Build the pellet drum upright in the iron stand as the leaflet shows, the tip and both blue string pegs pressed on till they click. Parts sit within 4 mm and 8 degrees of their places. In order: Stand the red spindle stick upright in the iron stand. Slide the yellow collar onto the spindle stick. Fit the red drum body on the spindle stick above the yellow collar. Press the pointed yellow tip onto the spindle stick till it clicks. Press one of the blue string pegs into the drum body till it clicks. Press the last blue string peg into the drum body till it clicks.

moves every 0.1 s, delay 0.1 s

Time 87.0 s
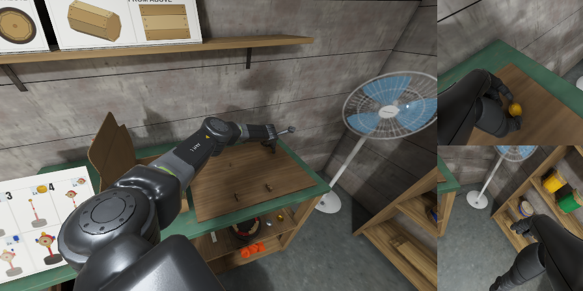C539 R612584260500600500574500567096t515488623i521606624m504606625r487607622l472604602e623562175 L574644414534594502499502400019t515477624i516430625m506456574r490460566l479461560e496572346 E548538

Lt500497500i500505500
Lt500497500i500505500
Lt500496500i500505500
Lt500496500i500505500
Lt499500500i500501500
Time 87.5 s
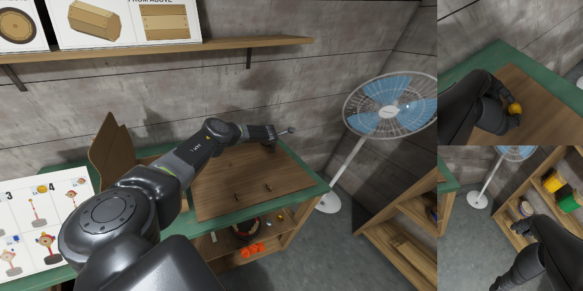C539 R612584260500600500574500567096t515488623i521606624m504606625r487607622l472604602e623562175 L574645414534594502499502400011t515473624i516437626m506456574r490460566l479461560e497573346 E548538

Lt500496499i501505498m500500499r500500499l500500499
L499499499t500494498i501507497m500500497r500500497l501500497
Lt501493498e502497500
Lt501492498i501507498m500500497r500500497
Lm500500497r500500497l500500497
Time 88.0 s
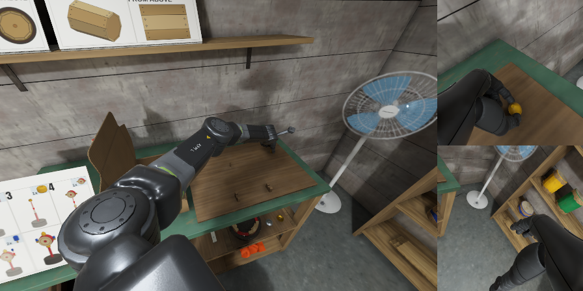C539 R612584260500600500574500567096t515488623i521606624m504606625r487607622l472604602e623562175 L574645414534594502499502400010t515472624i516439625m507456572r490460564l479461557e497572346 E548538

Lm500500497
L499492499m500500497r500500497
L499480499m500500497r500499497l500499498
L497464498
L492451496m500500497r500499498
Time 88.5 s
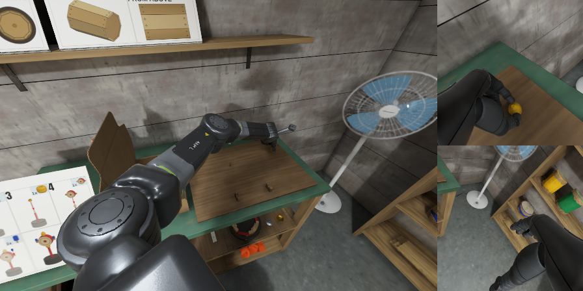C539 R612584260500600500574500567096t515488623i521606624m504606625r487607622l472604602e623562175 L574640414534594502499502400010t515472624i516439625m507456567r490459559l479460554e496570346 E548538

L487444492r500499499l500499499e469464510
L483443488500501499500e465463509
L480443486
L478443485
L478443485
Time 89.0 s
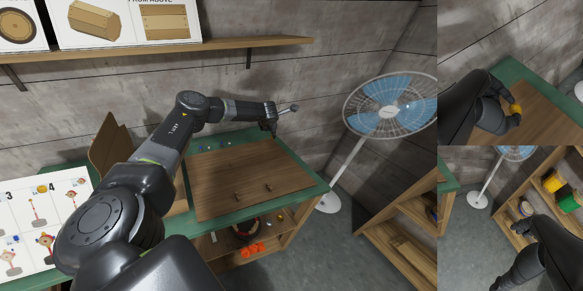C539 R612584260500600500574500567096t515488623i521606624m504606625r487607622l472604602e623562175 L568616411535594502499503400009t515472624i516439625m507456565r490458558l478459553e481554351 E548538

L479445484500501500500e468475499
L479445483e470475497
L479445481500500500500
L479445480501500500500
L479445479501500500500
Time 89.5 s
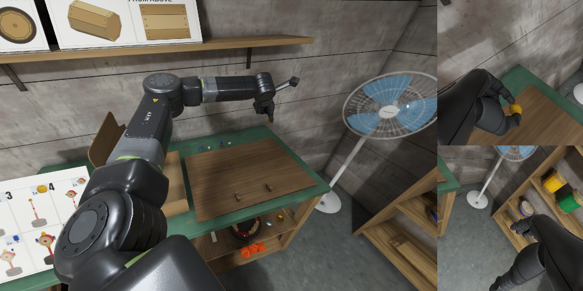C539 R612584260500600500574500567096t515488623i521606624m504606625r487607622l472604602e623562175 L557586402536593503499504400009t515472624i516439625m507456565r490458558l478459553e465542351 E548538

L479447478502499500500
L479446476e480481492
L480449476502499501500
L481453477502499501500
L484462480502499501500
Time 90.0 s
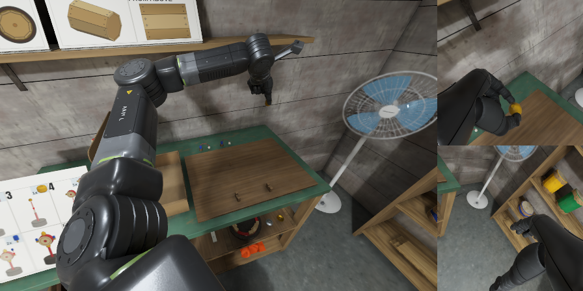C539 R612584260500600500574500567096t515488623i521606624m504606625r487607622l472604602e623562175 L547561391536593507500508400009t515472624i516439625m507456565r490458558l478459553e454534348 E548538

L489472485501499501500
L494483491
L497492495
L499497498
hold
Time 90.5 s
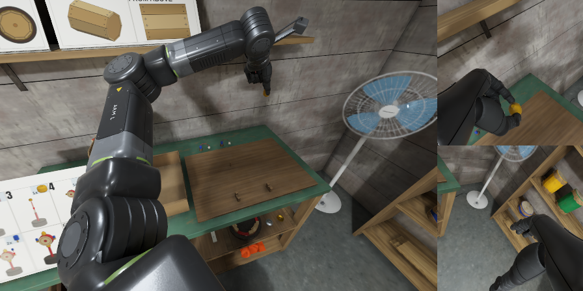C539 R612584260500600500574500567096t515488623i521606624m504606625r487607622l472604602e623562175 L543551386535593509501509400009t515472624i516439625m507456565r490458558l478459553e451530346 E548538

hold
B498501503
B494504512
B487508525
B479512539
B472516551
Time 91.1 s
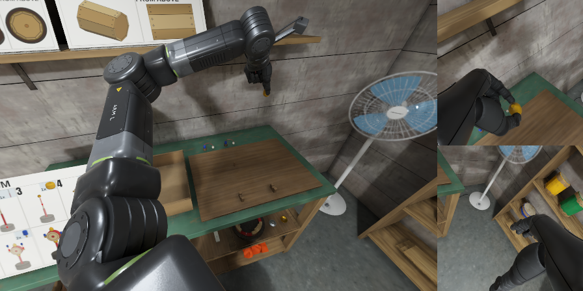C539 R612584260499600500574501567096t515488623i521606624m504606625r487607622l472604602e621562176 L543551386534594509501509400009t515472624i516439625m507456565r490458558l478459553e447530345 E548538

B468519561
B464520568
B460521574
B459522576
B460522575
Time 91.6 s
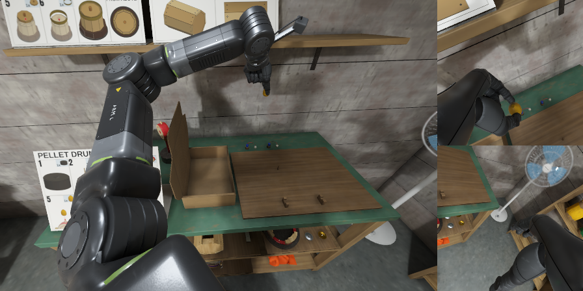C539 R612584260500600500574500567096t515488623i521606624m504606625r487607622l472604602e623562174 L543551386535593509501509400009t515472624i516439625m507456565r490458558l478459553e450530345 E548538

B461521572
B464520567
B468518560
B473515550
Lt502492499i500506499r500499499 B480512539
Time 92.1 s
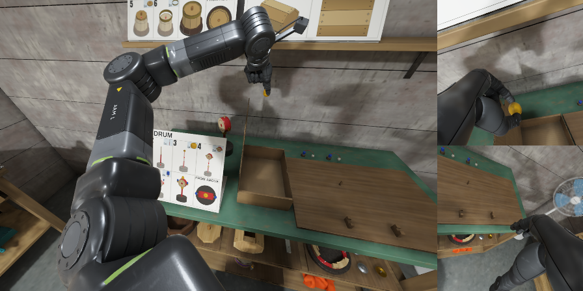C539 R612584260500600500574500567096t515488623i521606624m504606625r487607622l472604602e624562175 L543551386535593509501509400009t515472624i516439625m507456565r490458558l478459553e452530346 E548538

B487508526
B494504512
hold
hold
hold
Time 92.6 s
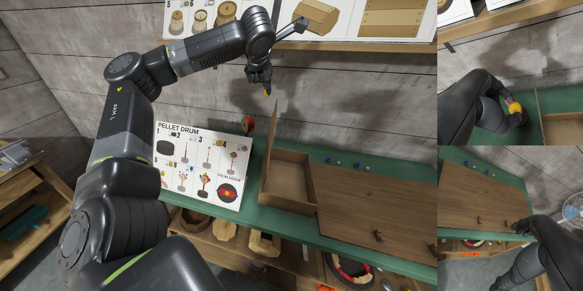C539 R613584260500600500574500567096t515488623i521606624m504606625r487607622l472604602e624562175 L543550386535593509501509400009t517471624i515438626m507456565r490458557l478459552e452530346 E548538

hold
Lt500494498i501508497
hold
hold
hold
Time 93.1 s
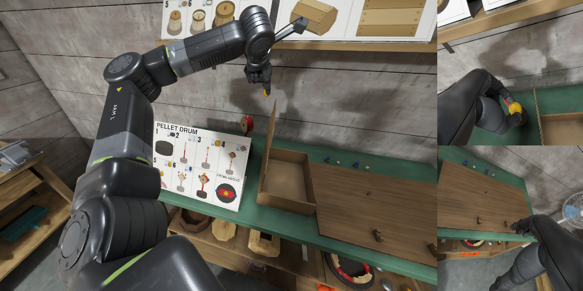C539 R612584260500600500574500567096t515488623i521606624m504606625r487607622l472604602e623562175 L543551386535593509501509400009t516471624i515439625m507456565r490458557l478459552e451530346 E548538

hold
hold
L497509505501502500500
L495520513501503500500
L492532522501505500500
